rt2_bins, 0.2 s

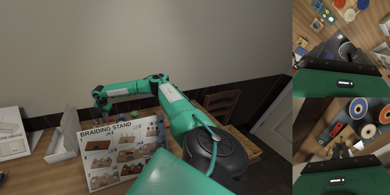R 688 -367 99, 1 1 -100, -94 -34 -1, 9. L 624 337 376, 0 0 -100, 0 -100 0, 110. Base. Head -53 35. Camera 110 -71 682, 49 -66 -58, -80 -60 0

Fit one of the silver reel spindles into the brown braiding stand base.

0 128 128 138 128 128 128 255 128 128 128 128 128 128 0 128 128 128 128 128
